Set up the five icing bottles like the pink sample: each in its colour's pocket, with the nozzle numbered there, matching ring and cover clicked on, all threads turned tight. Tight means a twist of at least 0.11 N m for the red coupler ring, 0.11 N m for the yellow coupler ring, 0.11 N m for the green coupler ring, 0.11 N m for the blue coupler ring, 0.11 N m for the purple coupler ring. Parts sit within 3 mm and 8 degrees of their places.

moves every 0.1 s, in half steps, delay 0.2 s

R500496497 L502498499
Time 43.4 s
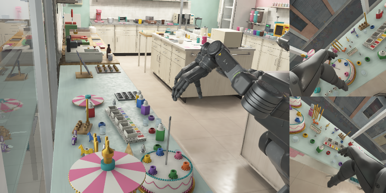C521 R566616603500600500402500482096t515488623i521606624m504606625r487607622l472604602e632603663 L552601520500600501598500518096t515512623i521394624m504394625r487393622l472396602e599576451

hold
Re494512499 L503496497
Re485524494 Le500504503
R502496496e475538492 Le499508506
Re468542490 Le501510507
Re464546488 Le499516508
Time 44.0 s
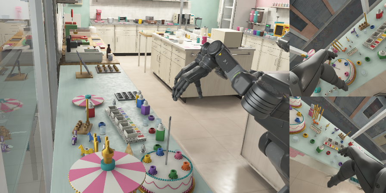C521 R566616603500600500402500482096t515488623i521606624m504606625r487607622l472604602e631606662 L553601520500600500598500518096t515512623i521394624m504394625r487393622l472396602e599576451

Re460548486 Le498516510
Re458546483 L502494499e498516510
Re456544482 Le498518510
R503496497e458538483 Le498518510
Re458536483 Le498518510
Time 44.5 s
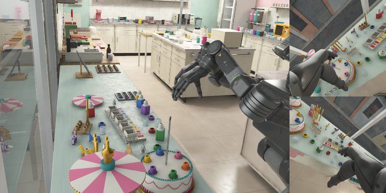C521 R565616603500600500402500483096t515488623i521606624m504606625r487607622l472604602e621617659 L552601520500600500598500518096t515512623i521394624m504394625r487393622l472396602e599580453

Re460532483 Le498520510
Re470522489 Le497520513
Re481512495 Le497520513
Re487508500 Le497520513
R503498497e489508499 L503498497e497520513
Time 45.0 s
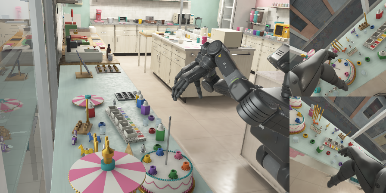C521 R565616603500600500402500483096t515488623i521606624m504606625r487607622l472604602e611625655 L552601520500600501598500518096t515512623i521394624m504394625r487393622l472396602e598585455

Re492506499 Le496518511
Re496504501 Le498514510
hold
R502500499e503502503 L503502497e498508507
hold
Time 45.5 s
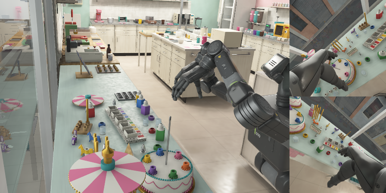C521 R565616602500600500402500483096t515488623i521606624m504606625r487607622l472604602e608626654 L552601520500600500598500518096t515512623i521394624m504394625r487393622l472396602e598589457

hold
L502496499
hold
hold
hold
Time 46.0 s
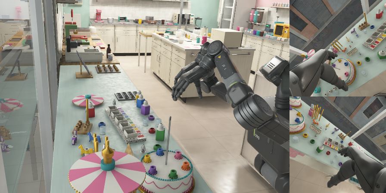C521 R565616603500600500402500483096t515488623i521606624m504606625r487607622l472604602e608626654 L552601520500600500598500518096t515512623i521394624m504394625r487393622l472396602e598590458

hold
Li501500500r500513502l500503502
Li502500500m501500500r501546492l502524507
Li502500500m502500500r502560468l506556494
Lr502547450l507560465
Lr502519457l504535454
Lr501504477l501507468
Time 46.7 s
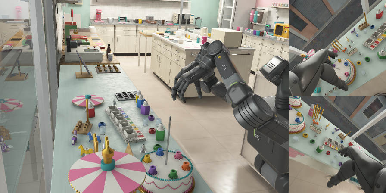C521 R565616603500600500402500483096t515488623i521606624m504606625r487607622l472604602e608626654 L552601520500600500598500518096t515512623i523395624m505394625r488441611l474427609e598590458

Lr500500492l500499487
hold
Lr500500499l501500498
Ri501500500r500487501l500497502 Lr500500499l501500498
Ri502500500m501500500r500460494l502476507
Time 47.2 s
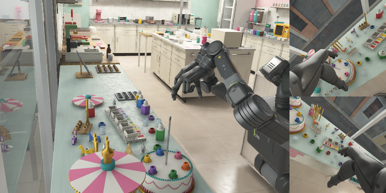C521 R565616603500600500402500483096t515488623i521606624m504606625r487607622l472604602e608626654 L552601520500600500598500518096t515512623i523394624m506394625r490460567l478461561e598590458

Ri502500500m502500500r502440468l506444494 Ll500500499
Rm502500500r503451451l507440465
Rr503478455l504465454
Rl501493468
Rl500501487
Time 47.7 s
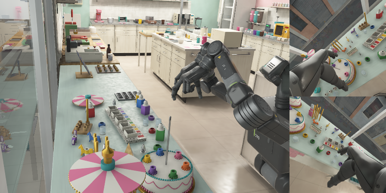C521 R565616603500600500402500483096t515488623i523605624m506606625r489544591l478546594e608626654 L552601520500600500598500518096t515512623i523394624m506394625r490460566l479461560e598590458

Rr500500497 Lt500499500i500502501m500501500
Rl501500497 L512514490500512500500t500497501i500503501e502504477
L523536478500528500500t500499500e512508439
L539564463500550500500t500495501i500505500m500505500e524518397
L549584452500566500500t500494501i501505500m500506500e524548379
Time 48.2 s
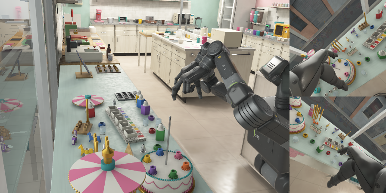C521 R565616603500600500402500483096t515488623i523606624m506606625r490540566l479539561e608626654 L553602520500600500599500515096t515511623i523396625m506394625r490460566l479461560e598591456

L556596449500574500500t500494501i501505500m500510500e522578378
L559600449502578499500t500495500i500505500m500506500
L559602449502580499500t500491500i500505500m500505500
L559604449500580497500i500506500m500506500
L558600447500578500500t500493499i500505500m500511500
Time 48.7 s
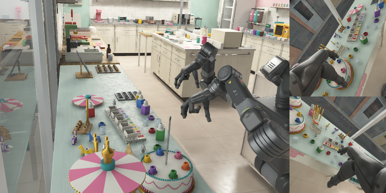C521 R565616602500600500402500483096t515488623i523606624m506606625r490540566l479539560e608626654 L564622509500600500593500463084t515504625i524404625m506404625r490460566l479461560e603604429

L556596449500576500500t500497500i500505500m500505500
L544584459500560500500t500496500i500505500m500505500
L528566474502538499500t500496500i500505500m500503500
L514540489499518498500t500496500i500504500
L506518495i500502500
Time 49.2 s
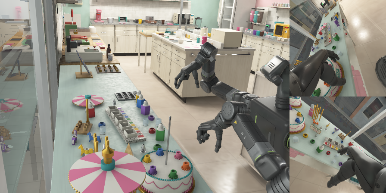C521 R565616602500600500402500483096t515488623i523606624m506606625r490540566l479539560e609626654 L577647497500600500552500415066t515494625i524413625m506413625r490460566l479461560e614630410

L502502499500502500500t500501500
Lt500498500i500502500m500502500
L502498499t499500500i500501500m501500500
Lt500499500i500499500
Li500499500
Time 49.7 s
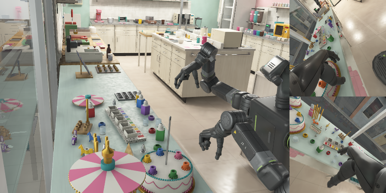C521 R565616603500600500402500483096t515488623i523606624m506606625r490540566l479539560e609626654 L579652496500600500545500411059t515491625i524417625m506417625r490460566l479461560e617634408

L502496499
L503496497
hold
hold
hold
hold
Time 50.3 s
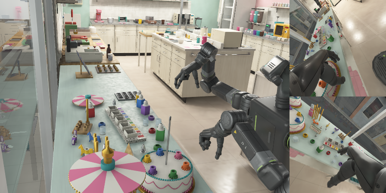C521 R565616603500600500402500483096t515488623i523606624m506606625r490540566l479539560e609626654 L579652496500600500545500411059t515490625i524417625m507416625r490460566l479461560e617634408

B500497501
B501492502
B502486503
B502480503
B502475504
B503470506
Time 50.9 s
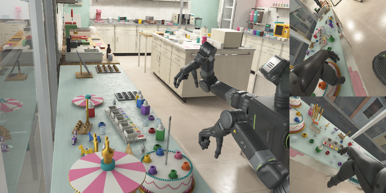C521 R564616605500600501402500482096t515488623i523606624m506606625r490540566l479539560e607626657 L578652499500600501546500411059t515490625i524417625m507416625r490460566l479461560e616634410

B504466507
B505461508
B505457508
B505453509
B505449510
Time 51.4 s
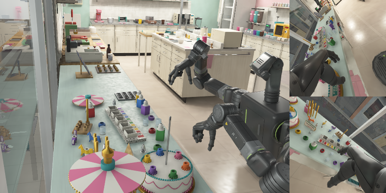C521 R557616620500600501402500480096t515488623i523606624m506606625r490540566l479539560e600626671 L574652514500600500548500412059t515490625i524417625m507416625r490460566l479461560e614634425

B506445511
B507441511
B507439511
B507435512
B508433513
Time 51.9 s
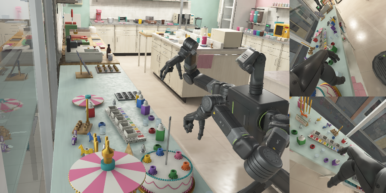C521 R546616643500600500403500476096t515488623i523606624m506606625r490540566l479539560e587626695 L566652537500600500551500414059t515490625i524417625m507416625r490460566l479461560e610634449

B508432514
B508430514
B508429514
B508429513
B508428514
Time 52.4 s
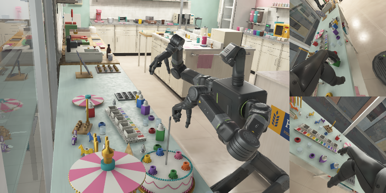C521 R530616671500600500404500471096t515488623i523606624m506606625r490540566l479539560e569626724 L555652567500600500555500417059t515490625i524417625m507416625r490460566l479461560e604634480

B508429514
B508429514
B508429514
B508431513
B508432513
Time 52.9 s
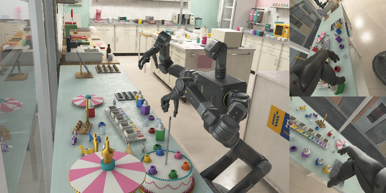C521 R512616700500600500406500467096t515488623i523606624m506606625r490540566l479539560e548626755 L542652597500600500559500419059t515490625i524417625m507416625r490460566l479461560e595634513

B508434513
B507438512
B507440512
B506444511
B506446511
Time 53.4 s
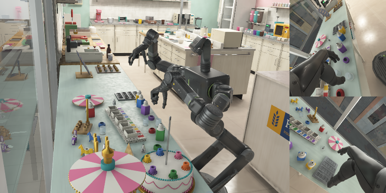C521 R493616726500600500407500462096t515488623i523606624m506606625r490540566l479539560e527626783 L529652624500600500563500422059t515490625i524417625m507416625r490460566l479461560e586634543

B506450509
B505455509
B504459508
B504463507
B504468506
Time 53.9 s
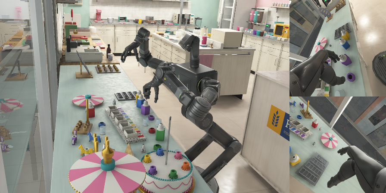C521 R479616745500600500409500459096t515488623i523606624m506606625r490540566l479539560e509626803 L518652645500600500566500425059t515490625i524417625m507416625r490460566l479461560e577634566

B503473505
B502477505
B502483503
B501488502
hold
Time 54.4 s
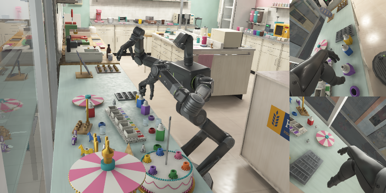C521 R470616755500600500410500457096t515488623i523606624m506606625r490540566l479539560e499626815 L512652656500600500567500426059t515490625i524417625m507416625r490460566l479461560e572634580

hold
hold
hold
hold
hold
